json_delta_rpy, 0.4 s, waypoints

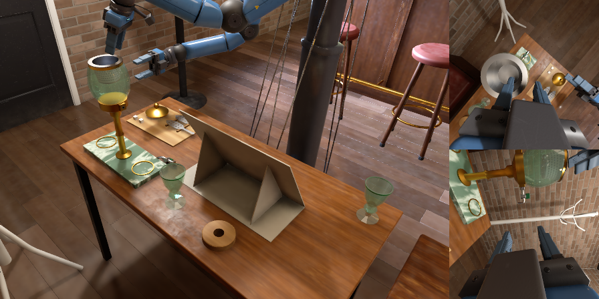R 588 -260 990, 93 37 -4, 0 9 100, 56. L 699 -69 1161, 28 -23 -93, -64 -77 0, 42. Base. Camera 888 1044 1551, -38 -71 -59, -89 46 2

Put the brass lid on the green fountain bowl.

{"right": {"position": {"x": -8.1, "y": -0.3, "z": -13.0}, "rotation": {"roll": -14.9, "pitch": 0.4, "yaw": 7.3}}, "left": {"position": {"x": -34.2, "y": 28.7, "z": 26.2}, "rotation": {"roll": 0.1, "pitch": 0.1, "yaw": 0.9}}, "base": {"forward": 0.0, "left": -0.1, "turn_left": 0.0}}
